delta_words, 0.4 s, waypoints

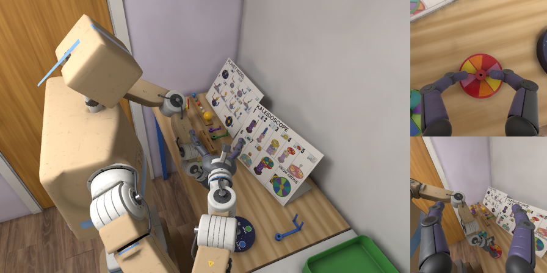R 46 566 573, -1 7 100, 98 21 0, 126, tips 0 -74 146, 0 74 147. L 92 1069 738, 58 81 7, 11 1 -99, 36, tips 0 27 130, 0 -26 131. Base. Camera 1098, 1 70 71, 100 -2 0

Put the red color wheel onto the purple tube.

R right 0 L right 1 down 4 away 1 tipnear 1 open 1t500500500i500500500
